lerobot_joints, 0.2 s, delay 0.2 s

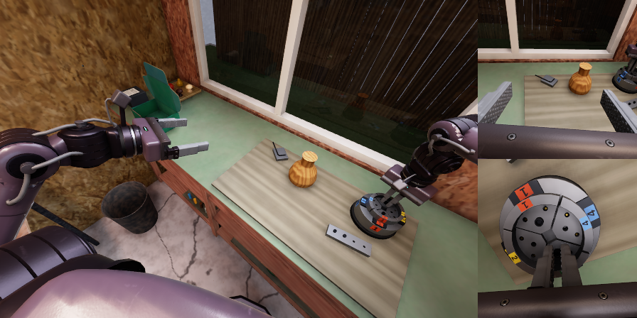R joints 95 38 -108 64 -78 10 154, 588 -307 100, -1 0 -100, 60 80 -1, 8. L joints -34 45 62 144 -59 9 -100, 421 271 337, 79 -53 -31, -55 -84 4, 110. Torso joints 765. Base. Camera 128 30 635, 63 25 -74, 37 -93 0
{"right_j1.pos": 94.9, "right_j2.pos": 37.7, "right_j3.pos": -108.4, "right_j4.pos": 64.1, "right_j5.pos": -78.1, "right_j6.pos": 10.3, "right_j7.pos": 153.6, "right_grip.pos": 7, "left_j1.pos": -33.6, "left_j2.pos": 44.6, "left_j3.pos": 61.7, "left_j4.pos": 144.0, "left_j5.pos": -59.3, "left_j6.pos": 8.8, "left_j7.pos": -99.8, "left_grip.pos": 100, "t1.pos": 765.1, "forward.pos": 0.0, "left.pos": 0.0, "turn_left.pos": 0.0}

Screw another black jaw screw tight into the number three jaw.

{"right_j1.pos": 97.1, "right_j2.pos": 37.5, "right_j3.pos": -111.6, "right_j4.pos": 65.2, "right_j5.pos": -76.8, "right_j6.pos": 12.4, "right_j7.pos": 147.8, "right_grip.pos": 21, "left_j1.pos": -33.5, "left_j2.pos": 44.6, "left_j3.pos": 61.8, "left_j4.pos": 144.0, "left_j5.pos": -59.4, "left_j6.pos": 8.9, "left_j7.pos": -99.7, "left_grip.pos": 100, "t1.pos": 764.4, "forward.pos": 0.0, "left.pos": 0.0, "turn_left.pos": 0.0}
